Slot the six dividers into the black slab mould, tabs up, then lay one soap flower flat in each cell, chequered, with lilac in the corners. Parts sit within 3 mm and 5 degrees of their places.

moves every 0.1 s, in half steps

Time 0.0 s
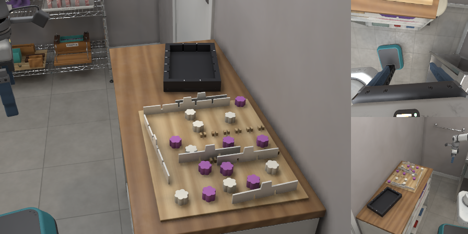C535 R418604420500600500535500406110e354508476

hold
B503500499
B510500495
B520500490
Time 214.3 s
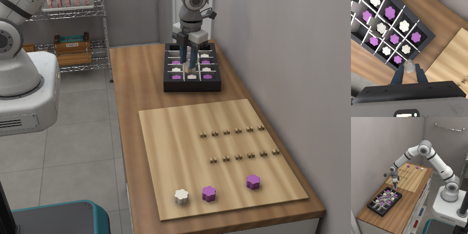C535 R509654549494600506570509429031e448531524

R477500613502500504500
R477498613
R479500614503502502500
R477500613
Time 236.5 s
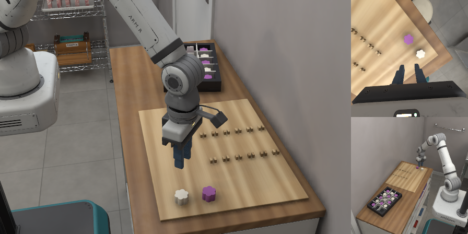C535 R502656430500600501454501411027e444536465

R492524438497498501500
R495520468
R500512488
hold
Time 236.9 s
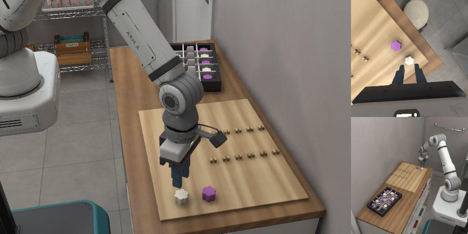C535 R501661419499600500455500411027e445540460

hold
hold
hold
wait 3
R500506500500500500519
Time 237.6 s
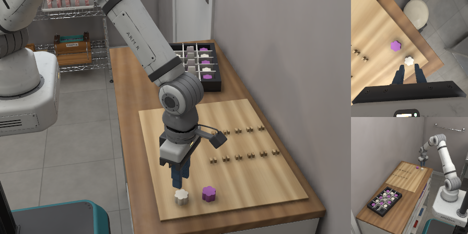C535 R501661419500600500455499411027e445540460

R500514500
R502528501
R502538501
R502540501
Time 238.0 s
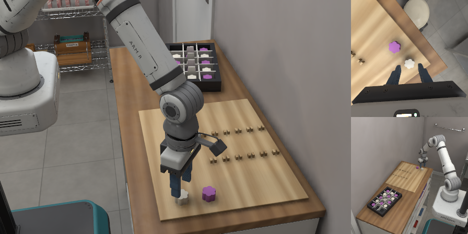C535 R501668419499600500455499411046e447543459

R500534500
R500524500
R500514500
R500506500
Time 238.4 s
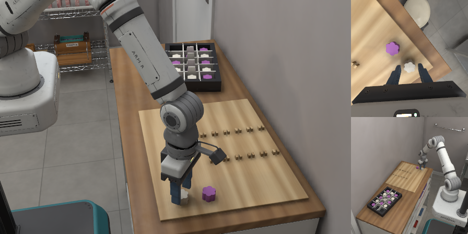C535 R501672419499600500455499411046e449546457

hold
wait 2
R500500500500500500481
hold
hold
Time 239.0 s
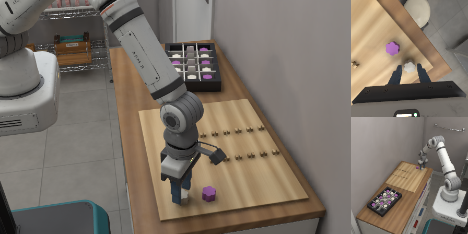C535 R501672419500600500455499411036e449546457

hold
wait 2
R500496500
R500492500
R500482500500498500500
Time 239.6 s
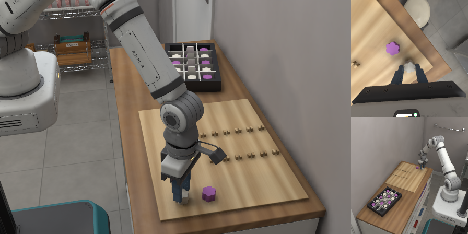C535 R501672419500600500455499411031e449546458

R500466500
R500444509502494501500
R500424528502490501500
R503426555502486501500
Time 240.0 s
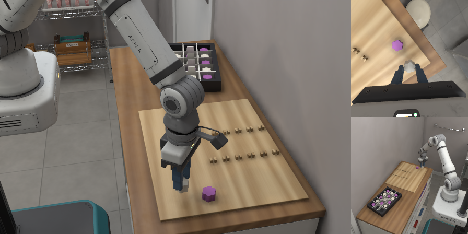C535 R501661421499600500458500409031e446539461

R505446585502484501500
R505472604502480501500
R505488613502478501500
R504498615503478502500
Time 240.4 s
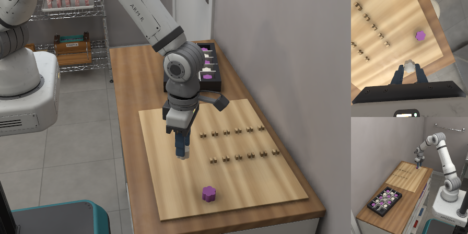C535 R503653441499600501471500404031e443531473

R507500614503480502500
R507502614503480502500
R507500614502478501500
R505500613503478499500
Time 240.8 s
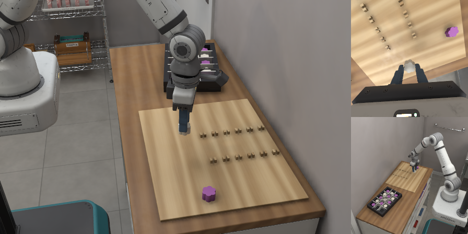C535 R504654465497600502486501401031e444528485

R507500614504478500500
R507498614503478502500
R507500614503478502500
R505500613503480499500
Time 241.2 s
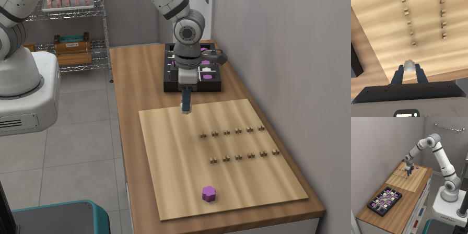C535 R506654489496600503502503400031e445527496

R505500613503480499500
R505500613503478502500
R507500614503478502500
R508500612504478500500
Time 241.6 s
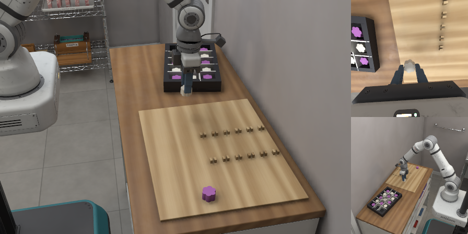C535 R507654512495600504517504402031e446527508

R507498614504480500500
R505500613504480500500
R507500614503478499500
R505500613503478499500
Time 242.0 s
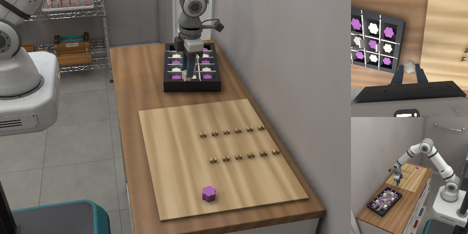C535 R509654536494600505532506405031e448529519

R507498614504478500500
R507500614504480500500
R507500614504480500500
R505500613504478500500
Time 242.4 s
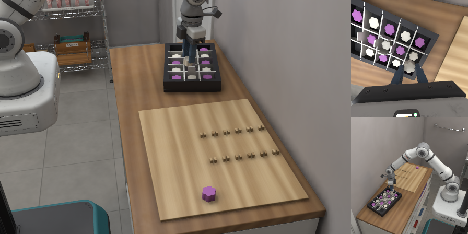C535 R510654560493600506546508411031e449534531

R505498613504478500500
R505500613503478499500
R507500614503478499500
R505502613504480500500
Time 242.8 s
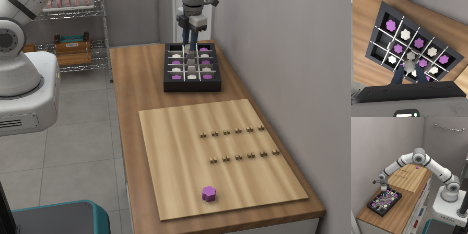C535 R512654583492599507560510420031e450541543

R506504611504482500500
R505508604504484500500
R505514593503488499500
R504516566503494499500
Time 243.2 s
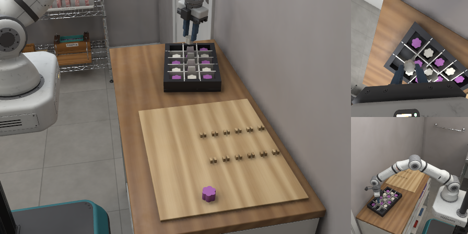C535 R513656605491599508568512428031e452551554

R503514536
R500510512501498498500
hold
hold
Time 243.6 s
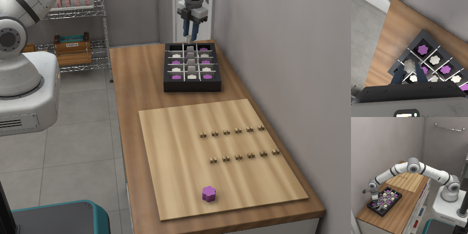C535 R513658610492599508569512429031e452555557

hold
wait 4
R500510500
R497524501501500503500
R497536501
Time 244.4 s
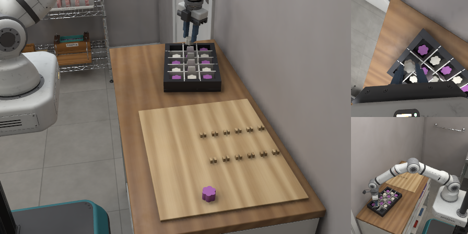C535 R513660610491599508569512429031e453556557

R498540499500500500500
R500532500
R501524498
R505512496
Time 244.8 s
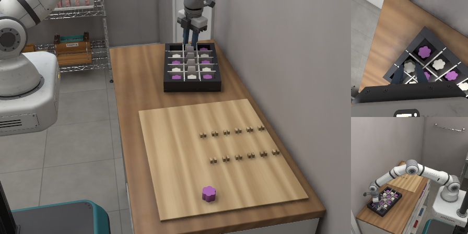C535 R513667610491599508569512429031e455560558

R508504491498500499500
R507502492493500492500
R502508497487500486500
R500510500486500488500
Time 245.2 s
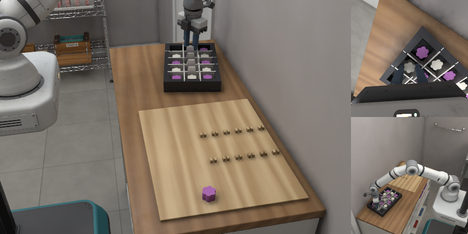C535 R514668609495600505570508429031e454559559

R497510501491500492500
hold
hold
hold
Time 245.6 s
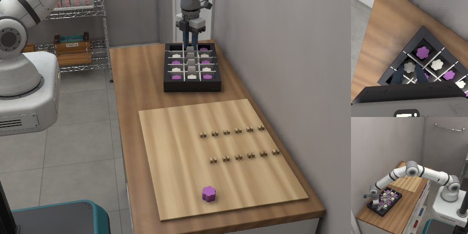C535 R514670609500600500570500428031e453560561

hold
R500500500500500500510
R500500500500500500503
hold
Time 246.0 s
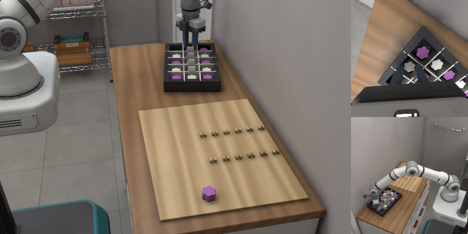C535 R514670609500600500570500429033e453560561

R500498500
hold
hold
R500498500500500500494
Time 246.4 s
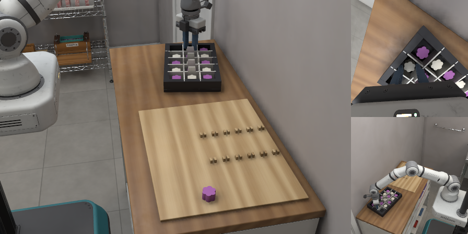C535 R514670609500600500570500429029e453560561

hold
hold
hold
R500496500
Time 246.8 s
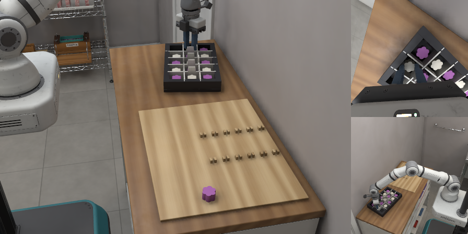C535 R514669609499600500570500429027e453560561

R500492500
R500478500
R498460499
R499448486500502500500
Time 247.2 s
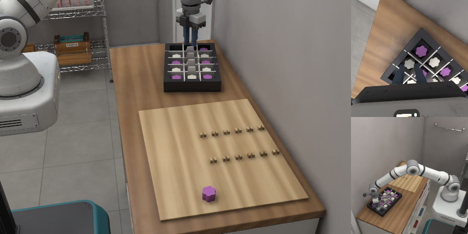C535 R514664609500600500570500429027e452557560

R500448459
R502458428500502500500
R503474405500502500500
R503488394500502500500
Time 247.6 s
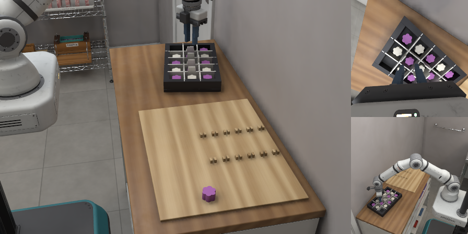C535 R514656593500600500569500427027e450547552

R503496389500502500500
R503498389500502500500
R503498389500502500500
R503500389498504499500
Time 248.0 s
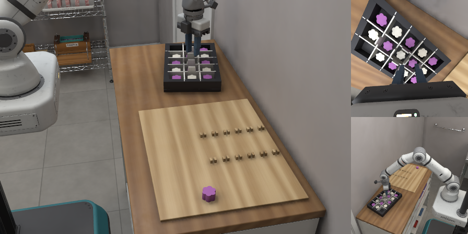C535 R515656570500600501568501426027e450539539

R503500389
R503500389499502502500
R503498389499502502500
R503500389500504500500
